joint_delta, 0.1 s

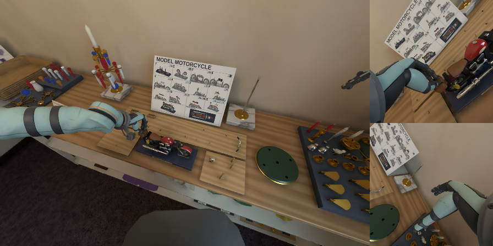R joints -18 90 56 114 123 -101 52, 372 -457 1149, 0 1 -100, 100 0 0, 81, tips 13 -10 103, 18 89 104, 3 90 105. L joints 78 71 -83 124 62 -59 80, 468 163 914, 2 0 -100, -91 40 -2, 3, tips 13 -34 103, 20 -48 104, 5 -49 104. Torso joints 244. Base. Head -2 44. Camera 131 -5 1364, 63 -2 -78, -3 -100 0

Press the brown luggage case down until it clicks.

R501506498496501501500500 L485491494490483507500518t499514504i501494502m501496502 T499 B500500500 E500500
